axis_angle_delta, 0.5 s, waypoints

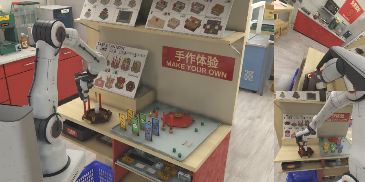R 590 65 139, 3 4 -100, 64 77 5, 0, tips 22 52 176, 23 79 178, 9 63 89, -15 60 80, -31 59 73. Base. Camera -814 -572 831, 90 21 -39, 22 -97 0

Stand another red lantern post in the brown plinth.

position: 0.0 0.0 -1.1; thumb: 0.2 0.9 -0.3; index: 0.2 -0.9 -0.3; middle: 0.0 0.1 0.0; ring: 0.0 0.1 -0.1; little: 0.1 0.0 0.1
base: 0.0 0.0 0.0
